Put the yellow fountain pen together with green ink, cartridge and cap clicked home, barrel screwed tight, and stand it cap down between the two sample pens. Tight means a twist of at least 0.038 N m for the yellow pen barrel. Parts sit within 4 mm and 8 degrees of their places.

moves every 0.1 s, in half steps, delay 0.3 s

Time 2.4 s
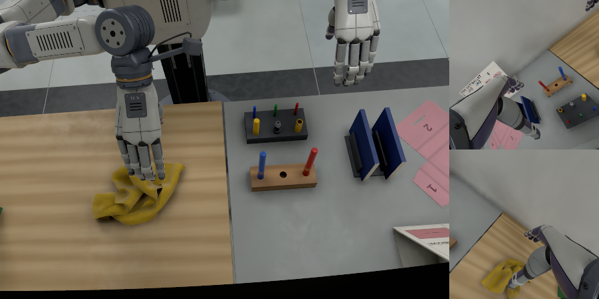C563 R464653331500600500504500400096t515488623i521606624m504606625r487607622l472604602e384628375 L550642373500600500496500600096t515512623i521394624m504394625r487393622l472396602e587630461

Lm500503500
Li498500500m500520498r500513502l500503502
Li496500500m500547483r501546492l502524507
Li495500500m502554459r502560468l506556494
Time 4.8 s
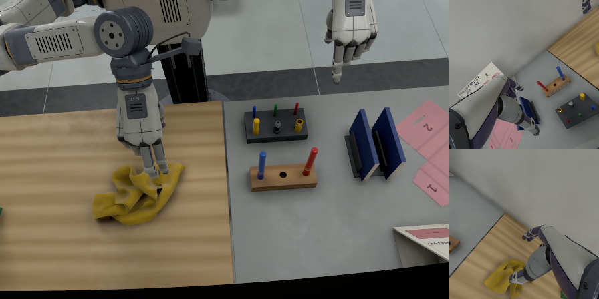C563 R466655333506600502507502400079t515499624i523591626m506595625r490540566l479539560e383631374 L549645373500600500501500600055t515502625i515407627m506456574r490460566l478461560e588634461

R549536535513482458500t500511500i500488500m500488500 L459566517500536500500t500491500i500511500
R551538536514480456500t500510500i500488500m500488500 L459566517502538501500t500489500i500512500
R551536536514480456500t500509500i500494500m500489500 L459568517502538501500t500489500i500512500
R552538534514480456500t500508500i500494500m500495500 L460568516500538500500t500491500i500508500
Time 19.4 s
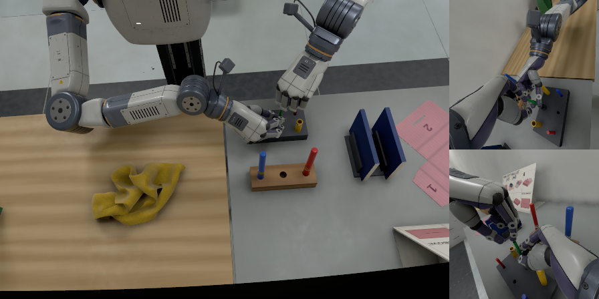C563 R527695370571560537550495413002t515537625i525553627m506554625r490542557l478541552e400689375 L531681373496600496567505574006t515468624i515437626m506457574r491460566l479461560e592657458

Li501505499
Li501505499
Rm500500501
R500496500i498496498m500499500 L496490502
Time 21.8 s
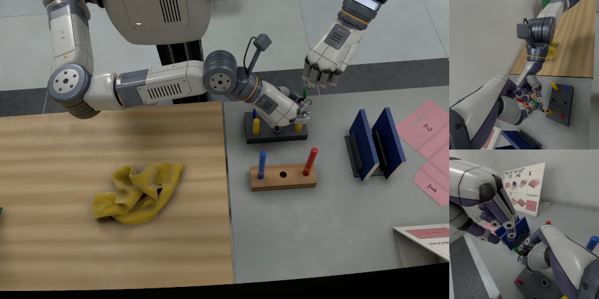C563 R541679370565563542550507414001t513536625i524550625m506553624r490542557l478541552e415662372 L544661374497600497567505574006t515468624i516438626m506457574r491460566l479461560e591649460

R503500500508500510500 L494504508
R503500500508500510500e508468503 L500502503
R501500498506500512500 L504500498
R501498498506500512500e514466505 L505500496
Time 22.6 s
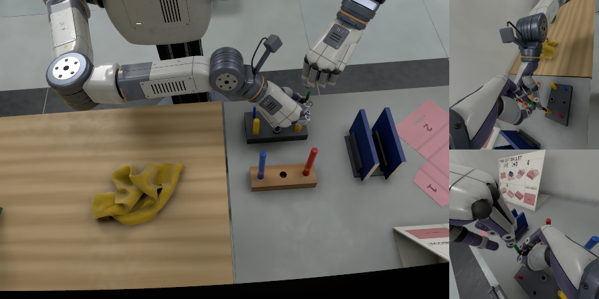C563 R541679370557567547548519415001t515536625i523552626m506553624r490542557l478541552e418653372 L544661375497600497567505574006t515468624i516438626m506457574r491460566l479461560e592651459

L500500500
hold
hold
Rt502510497i500497499
R500500500498500499500 L501500498
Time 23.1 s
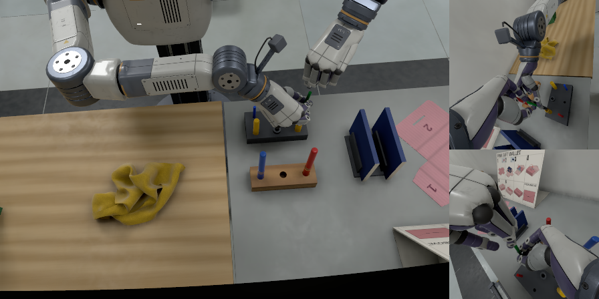C563 R541679371556567549548522415001t515536625i523552626m506553624r490542557l478541552e419651373 L544661375497600497567505574006t515468624i516438626m506457574r491460566l479461560e592651459

R500500500495500497500 L502498497
R497502500490500493500
R497502500490500490500 L500500500
R496502502491500491500 L499502502
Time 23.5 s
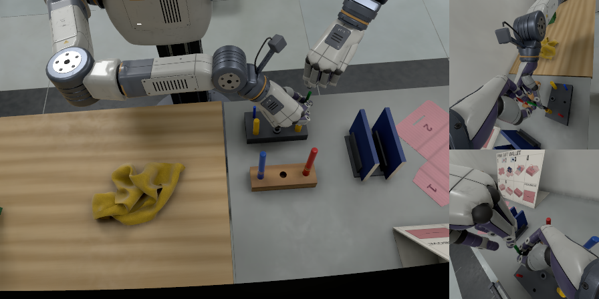C563 R541679370556567548548521415001t514536625i524551626m506553624r490542557l478541552e418651373 L544661374497600497567505574006t515468624i516438626m506457574r491460566l479461560e592650459

R499504502493500493500 L498506503
R499508502 L498508503
R500512500 L499510502
R500510500 L500510500
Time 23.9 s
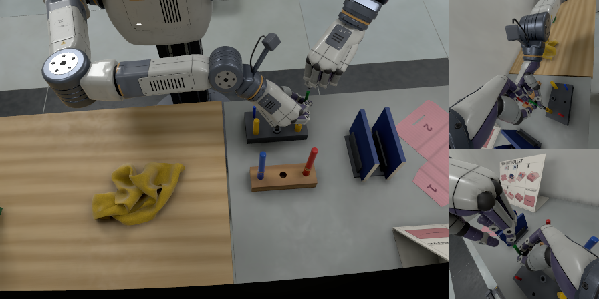C563 R540679371560567544549513414001t514536625i524551626m506553624r490542557l478541552e416651372 L544661374497600497567505574006t515468624i516438626m506457574r491460566l479461560e592651459

hold
hold
hold
R500504500502500501500 L498504499
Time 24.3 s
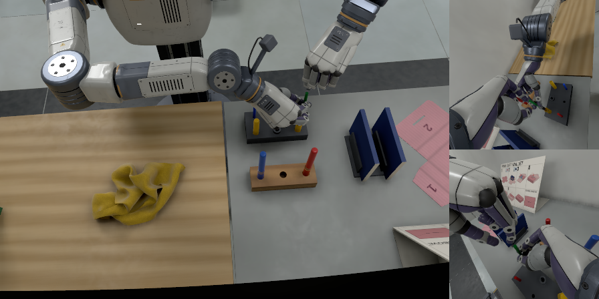C563 R540681371561567543549511413001t514536625i524551626m506553624r490542557l478541552e416652372 L544663375497600497567505574006t515468624i516438626m506457574r491460566l479461560e592654459

R502510501503500502500 L498510499
R500518500 L498518499
R500522500 L501522498
R500526500 L500526500
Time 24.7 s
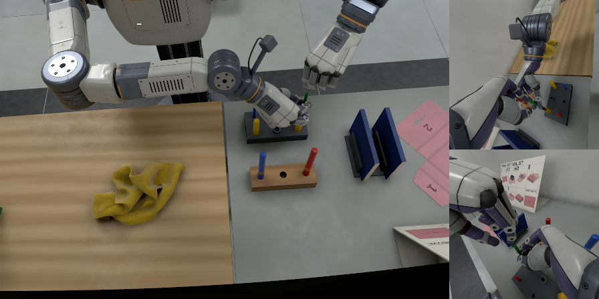C563 R540681371561567543549512414001t514536625i524551626m506553624r490542557l478541552e416653372 L544664375497600497567505574006t515468624i516438626m506457574r491460566l479461560e592655459

R500528500 L500530500
R500528500 L500532500
R500526500 L500532500
R500522500 L500530500
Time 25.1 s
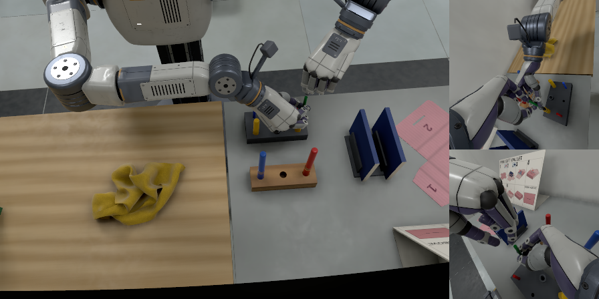C563 R540686371560567544549513414001t514536625i524551626m506553624r490542557l478541552e416655372 L544668375497600497567505574006t515468624i516438626m506457574r491460566l479461560e592662457

R500516500 L500526500
R500510500 L500516500
hold
hold
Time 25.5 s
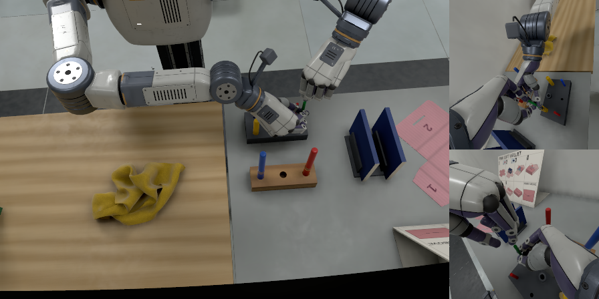C563 R540691371560567544549513414001t514536625i524551626m506553624r490542557l478541552e416658372 L544674374497600497567505574006t515468624i516438626m506457574r491460566l479461560e591670456

hold
Rt501505498i500499499m500498499 L499504502
Rt500499500i500501500m500499500 L500508503
R500498500t500498500i500503500m500502500 L502512501
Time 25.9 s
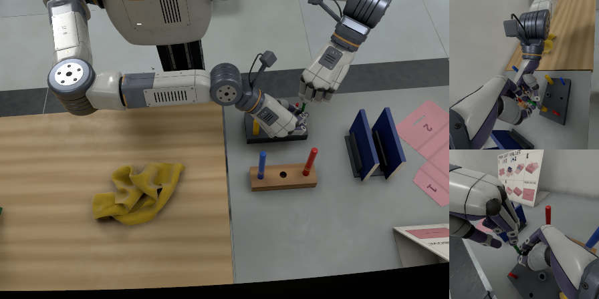C563 R540692371560567544549513414001t514536625i524551626m506553624r490542557l478541552e416658372 L544676375497600497567505574006t515468624i516438626m506457574r491460566l479461560e591672456

R498496499t501497500i501509502m500505500 L500510500
R490488493t501492499i501515500m500512500r500500502l500500502 L500510500
R480478483t501484499i500523499m500515501l500500503 L500512500
R473472479t501490499i499514498m500512501r501497504l500500503 L500514500
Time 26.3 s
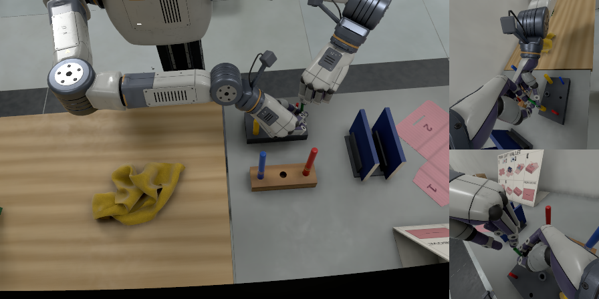C563 R540691371560567544549513414006t514533625i524552626m506555624r490542557l478541552e416658372 L544678375497600497567505574006t515468624i516438626m506457574r491460566l479461560e590674456

R471472479t500496500i499508499r500497504l501498503 L500518500
R462472481t500501500i500501500r500498504l501498503 L501522498
R449470482498500499500l501499503 L501524498i499497501
R432468479495502497500t500501500r500500502l500500502 Li498495501
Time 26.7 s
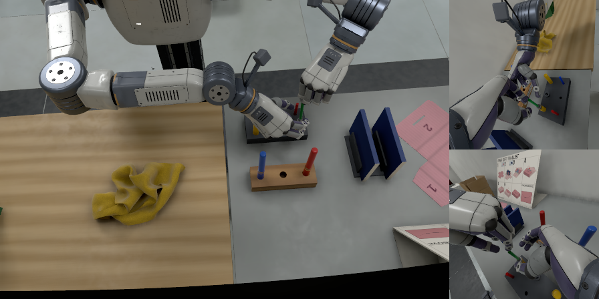C563 R535686368560567544549512414035t515521624i523571625m506570625r490540562l478540556e411655371 L544678375496600496567506574005t515468624i516441625m506457574r491460566l479461560e590676456

R417466476495504494500l500500502 Li498493502
R410468471495504494500r500501501 L502512497i498491502
R409470466496504495500r500501501e403488503 L502504497i498489503
R411474459496502495500r500501501e407490508 L501496498i498489503
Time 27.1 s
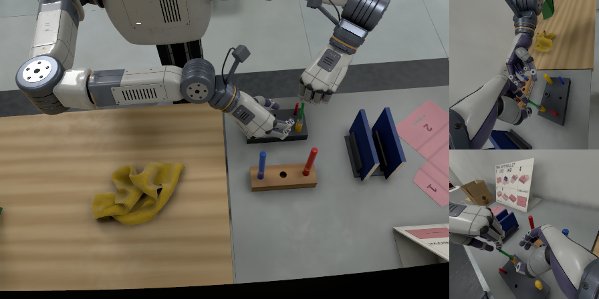C563 R523680364562567541548509413034t515522624i524571625m506571625r490539565l478539559e398653369 L543679375496600495567506574003t515468624i516444623m506457574r491460566l479461560e590677456

R413476453495502494500 L500488500
R415480450495502494500 L500478500
R421480449496502495500 L500470500i500501500
R435486457497502498500 L500474500i500505499
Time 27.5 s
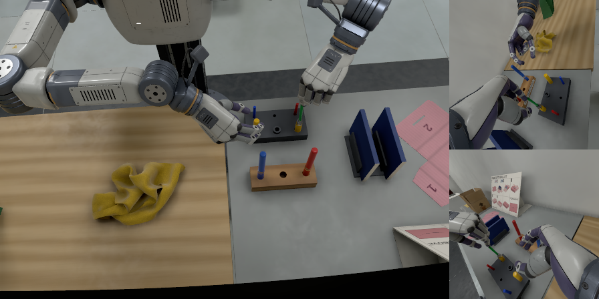C563 R505674357566565537546504411034t515522624i524571625m506571625r490540566l479539560e380651370 L544678375496600497567505574008t515468624i515433627m506457574r491460566l479461560e590674456

R451490468497502498500 L500482500i501505499
R474496482
hold
hold
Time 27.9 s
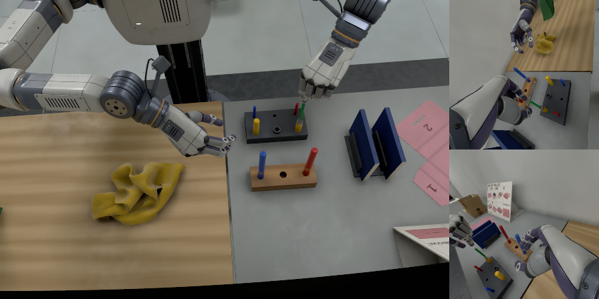C563 R492671348568564534544500410034t515522624i524571625m506571625r490540566l479539560e368653373 L544673375497600497567505574007t515468624i515437626m506457574r491460566l479461560e591668456

R502500501
hold
L500500500t500501500i500498500m500500501
Lt500510502i500487502m499499512
Lt500525503i500474502m498489532
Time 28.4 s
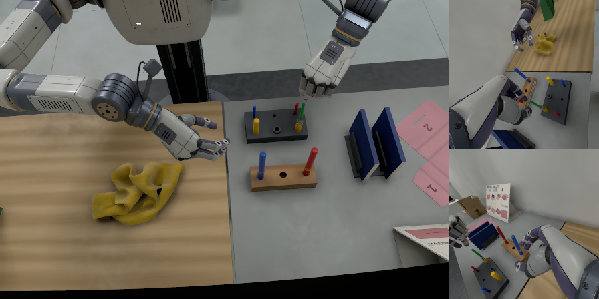C563 R491671347569564534544500410034t515522624i524571625m506571625r490540566l479539560e367653374 L544672375497600497567505574006t515469624i516438626m506457574r491460566l479461560e591668456

Lt500536500i504465499m498461546
Lt501532496i507471496m500440535
Lm502455515
Li504493498m502474501
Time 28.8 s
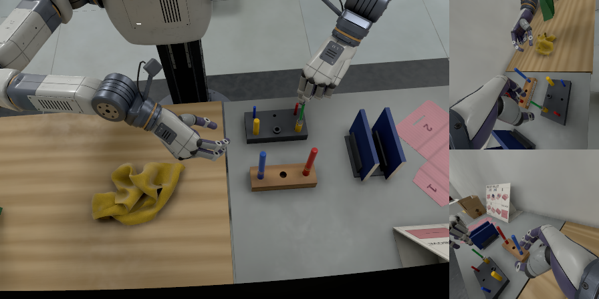C563 R491671347569564534544500410034t515522624i524571625m506571625r490540566l479539560e367653374 L544672375497600497567505574051t515493627i516411628m504444610r491460566l479461560e591668456

hold
hold
hold
hold
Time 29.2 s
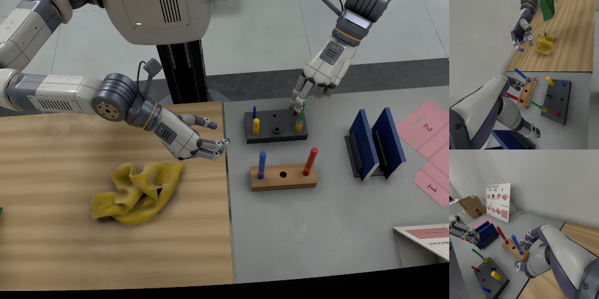C563 R491671347569564534544500410034t515522624i524571625m506571625r490540566l479539560e367653374 L544672375497600497567505574096t515511623i523394624m506395625r491460566l479461560e591668456

hold
L487502498500482500500t500492502i500506502m500506501
L472504495500464500500t500482502i500517502m500513501
L459504493503450500500t500483501m500512500
L453504494503442500500t500488500i500510499m500511499
L450504494503438500500t499488500i501508499m500511500
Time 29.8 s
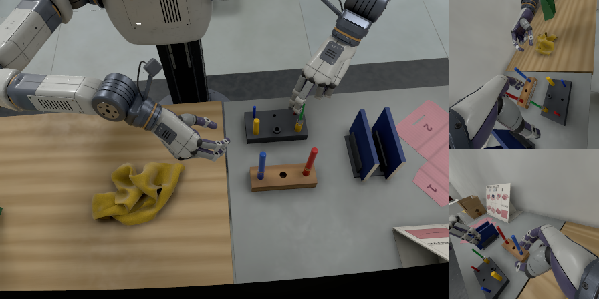C563 R491671347569564534544500410034t515522624i524571625m506571625r490540566l479539560e367653374 L542673374497600497561504579095t515507624i523398625m506397625r491460566l479461560e591667456

L449506493500436500500i501510500m500512500e484340513
L450506492502434501500t500494500i500512500m500512500e465320497
L447506492502436501500t500497500i500505500m500505500e447326475
L448506490502436501500t500497500i500504500m500505500e432338454
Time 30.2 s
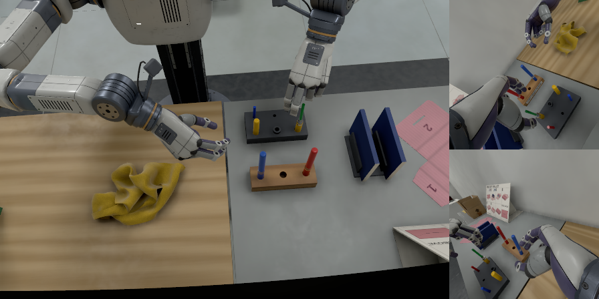C563 R491671347569564534544500410034t515522624i524571625m506571625r490540566l479539560e367653374 L533673373499600498527502596059t515488625i524415625m506413625r491460566l479461560e591644460

L451508493502436501500t500497500
L457510492502436501500t501490498i499507499m500506499r499499499l500500499
L463514494502438501500t500499500i500501500m500501500r499499500e416410424
L467520494500452500500e441452424
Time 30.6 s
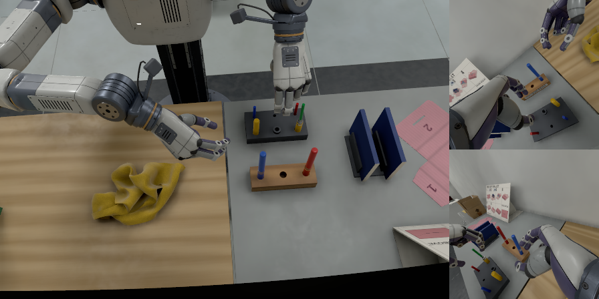C563 R491671347569564534544500410034t515522624i524571625m506571625r490540566l479539560e367653374 L524675372500600499484501599045t515483625i524424625m506423625r491460566l479461560e578611452

L472528495500468500500r500500501e466488430
L481538496i500499500e489514439
L488546499502494501500e506530446
L496548499l500500501e517538455
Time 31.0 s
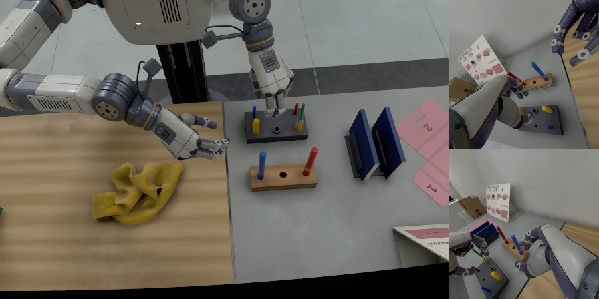C563 R490671347569564534544500410034t515522624i524571625m506571625r490540566l479539560e367653374 L516678371501600500449501586040t515481624i524426625m506425625r490460566l479461559e565599438

L498544499e511530466
L500528500
hold
hold
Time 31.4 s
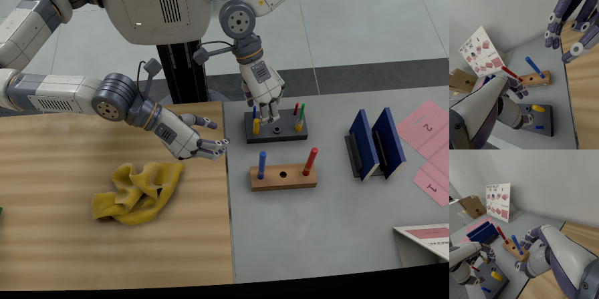C563 R491671347569564534544500410034t515522624i524571625m506571625r490540566l479539560e367653374 L514687370500600500445500584041t515481625i524425625m506425625r490460566l479461560e567605429

hold
hold
L498516499t500494500i500505500m500505500
L498530499
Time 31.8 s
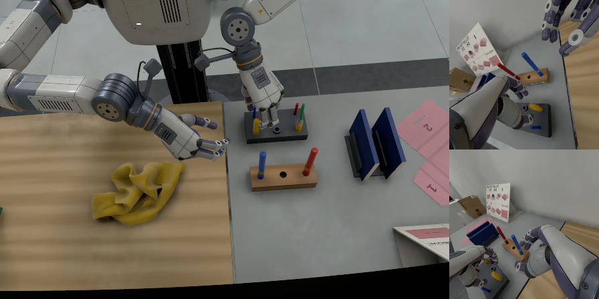C563 R491671347569564534544500410034t515522624i524571625m506571625r490540566l479539560e367653374 L514689371500600500445500584041t515481625i524425625m506425625r490460566l479461560e567606428

L498538499t500495500i500505500m500505500
L498534499t500495500i500505500m500505500
L500522500t500495500i500505500m500505500
Lt500495500i500505500m500505500
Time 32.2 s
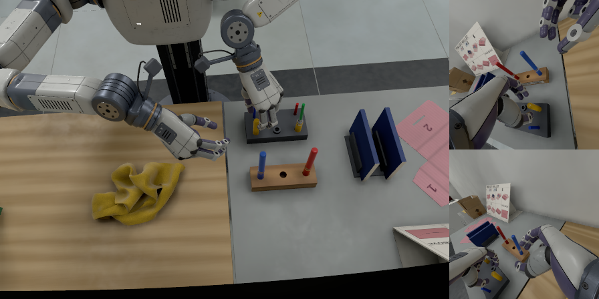C563 R491671347569564534544500410034t515522624i524571625m506571625r490540566l479539560e367653374 L514693370500600500445500584032t515476625i524430625m506429625r490460566l479461560e566607425

L500502500t500495500i500505500m500505500
Lt500495500i500505500m500505500
Lt500495500i500505500m500505500
Lt500495500i500506500m500505500
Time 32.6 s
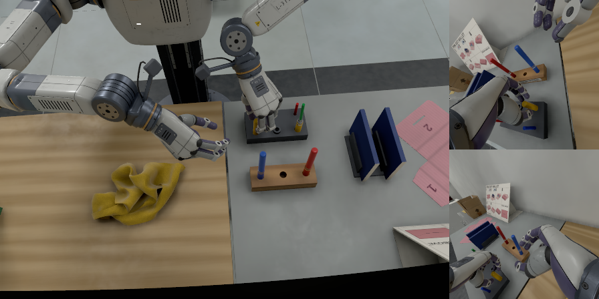C563 R491671347569564534544500410034t515522624i524571625m506571625r490540566l479539560e367653374 L514696370500600500445500584020t515471625i524436625m506435625r490460566l479461560e566608423

Lt500495500i500506500m500505500
Lt500499500i500506500m500505500
Lt500494498i499502499m500502499r500500499l500500499
Lt501487495i499504497m500504497r500500497l500500498
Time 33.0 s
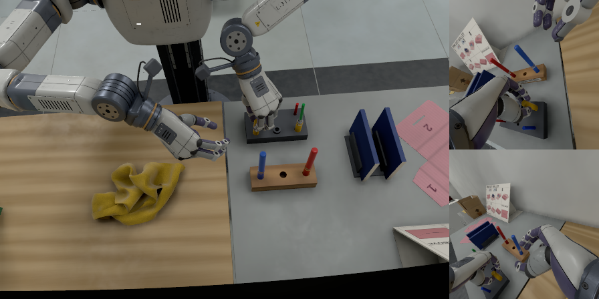C563 R491671347569564534544500410034t515522624i524571625m506571625r490540566l479539560e367653374 L514697370500600500445500584009t515466625i524442626m506441626r490460566l479461560e566608423

L500500500t502480493i498506497m500506496l501500497
Li498508497m500508496r500500497l501499497
Lt502484494r500500497
Lr500500497l501499498
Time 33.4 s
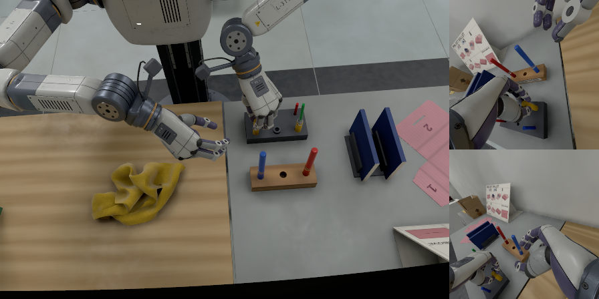C563 R491671347569564534544500410034t515522624i524571625m506571625r490540566l479539560e367653374 L514697370500600500445500584006t515464624i524444625m506442625r490460564l478461558e566608423

Lr500500497l500500498
Lr500500497l500500498
hold
L500490500r500499497l500499498
